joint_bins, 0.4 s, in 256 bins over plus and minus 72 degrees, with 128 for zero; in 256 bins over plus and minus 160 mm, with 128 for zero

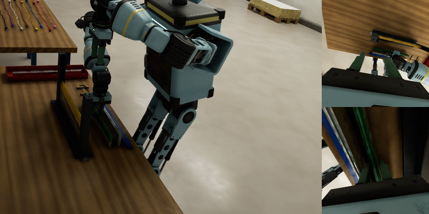R joints 91 4 -122 89 -101 58 1, 367 2 53, 0 -1 -100, 100 -1 0, 26. L joints 116 39 -84 92 102 -104 56, 477 209 458, 1 -1 -100, 0 -100 1, 58. Torso joints 504. Base. Camera 889 1297 946, -49 -72 -49, -87 46 20

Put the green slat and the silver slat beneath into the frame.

122 125 124 120 126 123 126 60 128 128 128 128 128 128 128 133 128 128 128 128
